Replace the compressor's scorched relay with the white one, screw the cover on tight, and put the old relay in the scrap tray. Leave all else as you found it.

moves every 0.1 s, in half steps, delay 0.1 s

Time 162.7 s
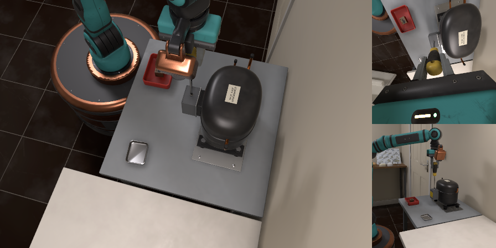C569 R496640345500600499589499455031

R502504499502650499500
R501504499500650500500
R500504500500650500500
R501504498502644501500
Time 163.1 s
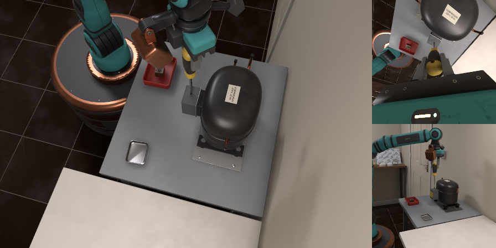C569 R497640345499600499538500407031

R498496500502608500500
R498488500
R498486502500510500500
R497484503499472498500
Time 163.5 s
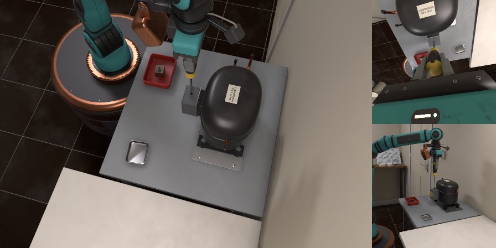C569 R497640344499600500473500404031

R499490504499430498500
R499494504500394500500
R499496504498368500500
R498496504498358500500
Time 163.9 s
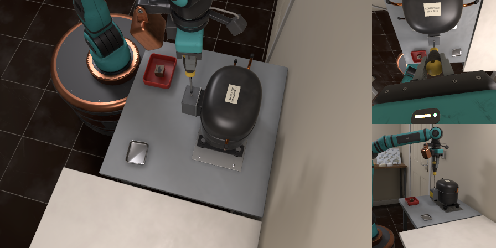C569 R497639344499600500501500400031

R495496505498354500500
R496496505498354499500
R495498504498354499500
R496498504497354500500
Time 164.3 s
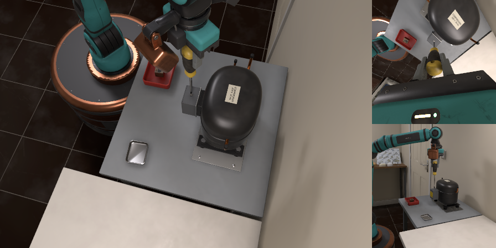C569 R497639345500600499572500431031

R495498503498354501500
R494496502498352501500
R496496501500352500500
R496496500500352500500
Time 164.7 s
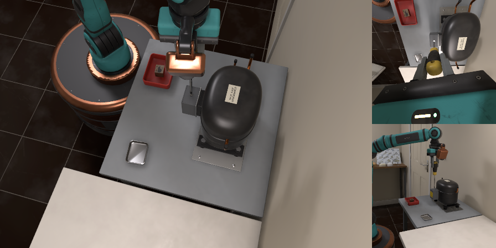C569 R496639345500600499599500515031

R496498501500354500500
R497498501500354500500
R497498500500354500500
R499496498500352500500
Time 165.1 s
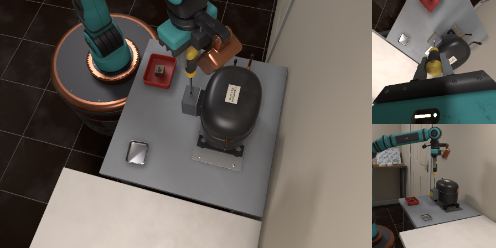C569 R496639345501600499558500582031

R499496498500352500500
R499496498499352498500
R500498500500354500500
R500498500500354500500
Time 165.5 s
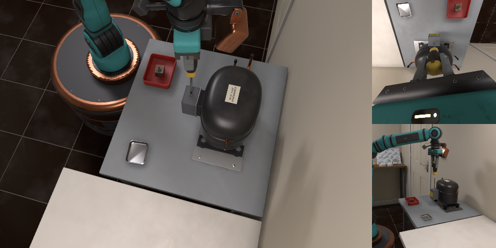C569 R496639344501600500490500599031

R500498500500354500500
R502496501500356500500
R502496501500370500500
R501498502500392500500
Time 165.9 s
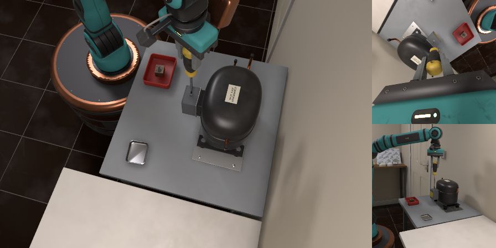C569 R496639344501600501421500562031

R501498502500430500500
R500500500500462500500
hold
R498498502
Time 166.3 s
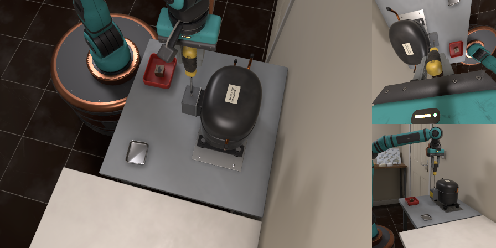C569 R496639344501600502401500517031

hold
R498496502498500500500
hold
hold
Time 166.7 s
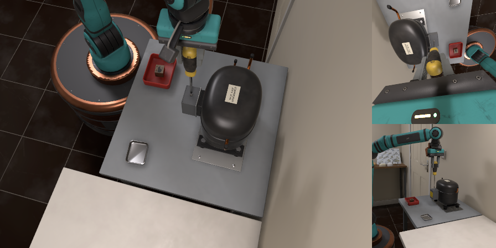C569 R496639344500600501401500516031

hold
R499508504500502500500
R501516504500506500500
R499516504500516500500
R498508502500534500500
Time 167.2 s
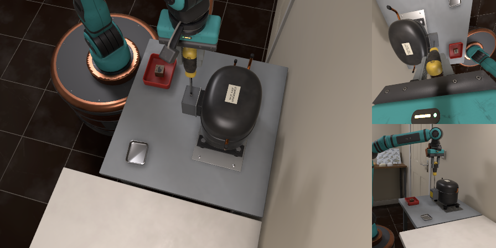C569 R496640344500600501401500517031

R498506502500570500500
R499506502502606500500
R497506503502632499500
R496506505502644499500
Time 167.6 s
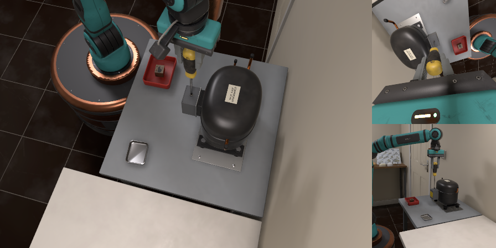C569 R496640344501600501411500546031

R496506505502648499500
R496506505500648500500
R497506505502648501500
R498506506502648501500
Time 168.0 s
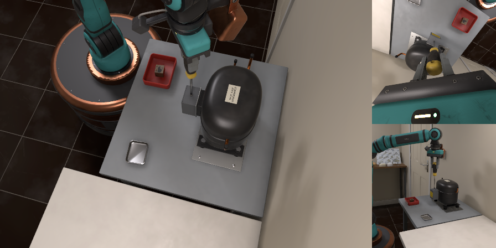C569 R496640344501600500470500595031

R499506506502650500500
R501506506500650500500
R502506506500650500500
R500506504500648500500
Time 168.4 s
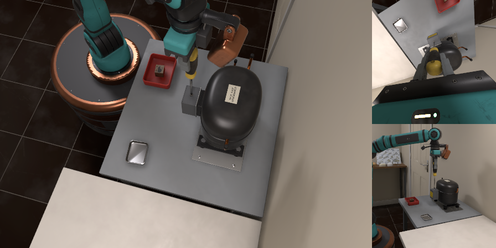C569 R496640345501600499549500587031

R501506504502648499500
R502506504503648500500
R503506504502650501500
R503506503502650500500
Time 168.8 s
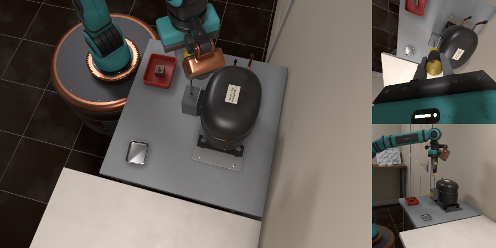C569 R496640345501600499599499514031

R504506502502650500500
R502506500502650500500
R502506499502648499500
R502506499502648499500
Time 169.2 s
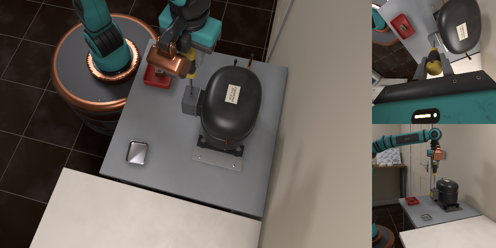C569 R497640345500600499578500437031

R501506499500648500500
R501506498500650500500
R501504498502644501500
R498498500502608498500
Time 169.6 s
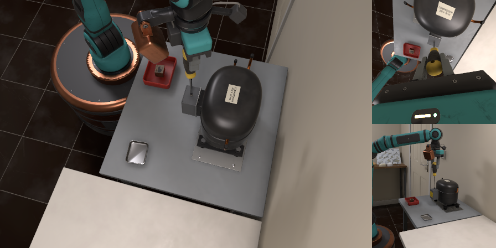C569 R497640345499600499508500400031

R498490500
R498486502500510500500
R499486502500472500500
R499490504500430500500
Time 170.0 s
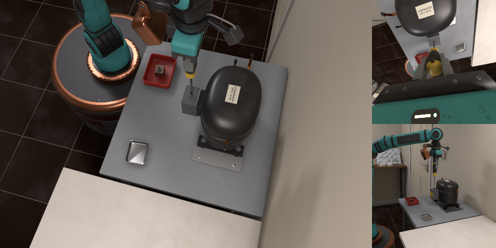C569 R497640344499600500475500403031

R497494505500396500500
R497496504500370500500
R496496506498358500500
R497496505498354500500
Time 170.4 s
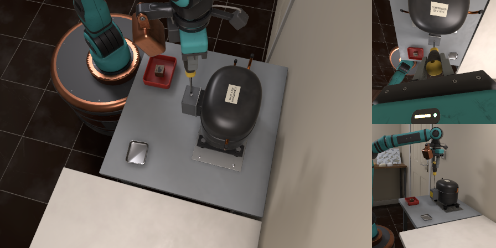C569 R497639345499600500530501405031

R496496505498354499500
R495496504498354499500
R496496501499354499500
R497498502500352500500
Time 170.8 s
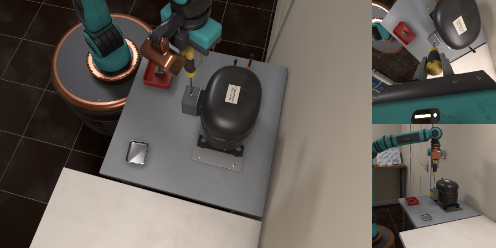C569 R497639345499600499585500447031

R496498501500352500500
R496498503500352500500
R496496502500354498500
R496496501499354498500
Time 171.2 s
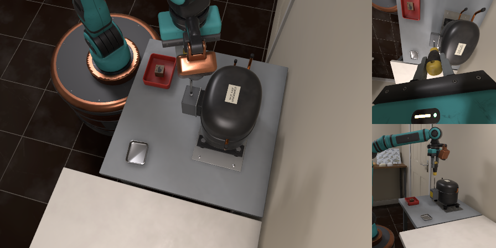C569 R496639345500600499597500525031

R496496500498354499500
R497498500498354499500
R499498498500352500500
R499498498500352500500
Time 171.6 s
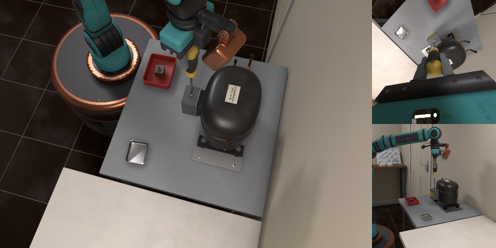C569 R496639345502600499540500592031

R499498498500352500500
R500496500500354500500
R500496500500354500500
R500496500500354500500
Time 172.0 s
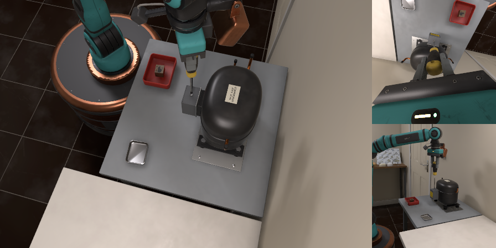C569 R496639344502600501470500595031

R502498501500354500500
R502498501500370500500
R501498502498392501500
R500498500498430501500
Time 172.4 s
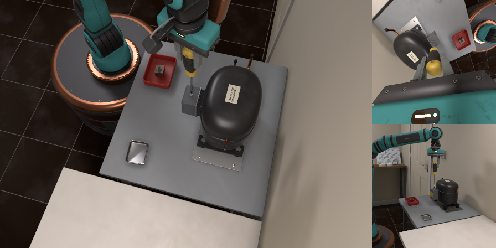C569 R496639344501600502411500546031

hold
R500498502500486500500
hold
hold
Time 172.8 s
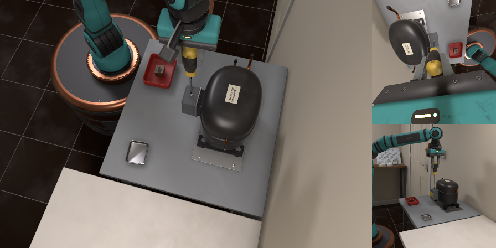C569 R496639344500600501401500517031

hold
R498506502500502500500
R498514502500506500500
R498514502500516500500
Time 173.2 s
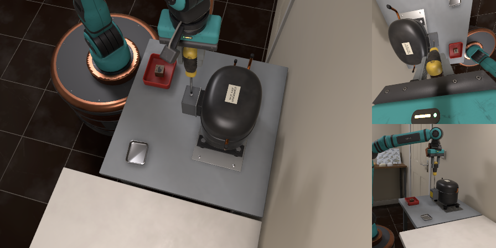C569 R496640344500600502401500516031

R498508502500534500500
R496504503500570500500
R497504503500606500500
R497504503500632500500
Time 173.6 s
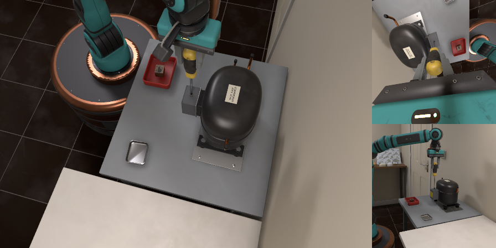C569 R496640344501600501411500545031

R496504502500644500500
R497504502500648500500
R496504505500648500500
R497504505500648500500
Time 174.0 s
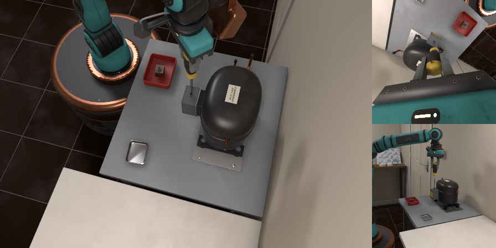C569 R496640344501600501470500595031

R496504505500648500500
R497504506500650500500
R499504506500650500500
R500504506500650500500
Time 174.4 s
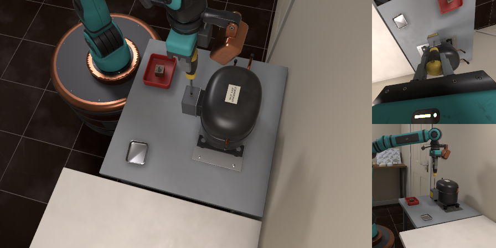C569 R496640344502600499549500587031

R501504506500648500500
R501504504501648502500
R502504504502648501500
R503504504502650501500
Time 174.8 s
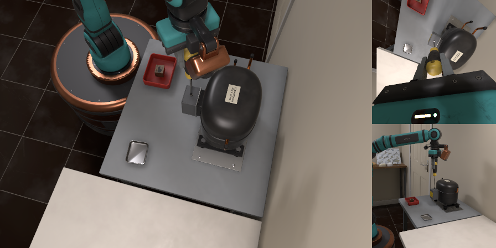C569 R496640345501600499597500525031

R501504502502650500500
R502504502502650500500
R502504502502650500500
R503504501502650499500
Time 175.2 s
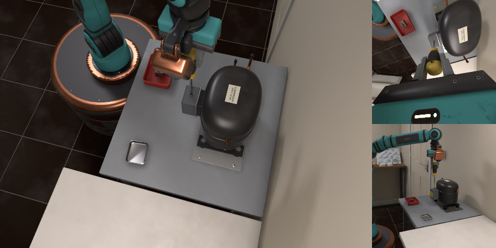C569 R496641345500600499584500446031

R503504501500650500500
R501504499501648499500
R501504498501648498500
R501504498501644498500
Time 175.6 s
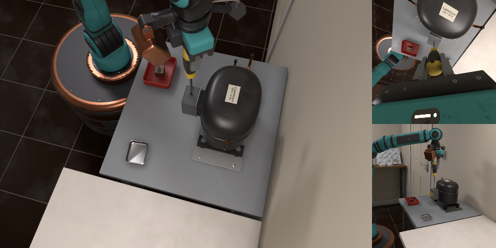C569 R497641345499600500518500402031

R500496500500608500500
R500488500
R498486502500510500500
R497486503499472498500
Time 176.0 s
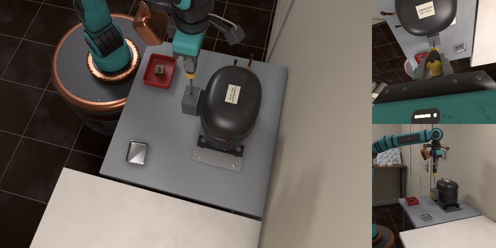C569 R497640344498600500473500404031

R497490505499430498500
R497494505500394500500
R499496504500370500500
R498496504500358500500
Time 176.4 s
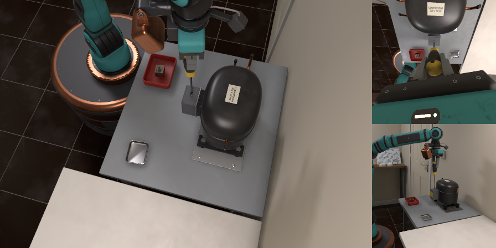C569 R497639345499600500521500402031

R497496504498356500500
R496496505498354499500
R495496504498354499500
R494496503500352500500
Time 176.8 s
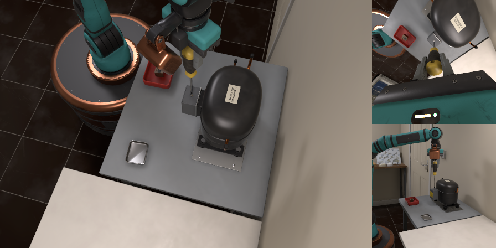C569 R497639345500600499585500447031

R494498502498352501500
R494498502498352501500
R496498503498354498500
R496496502500354498500
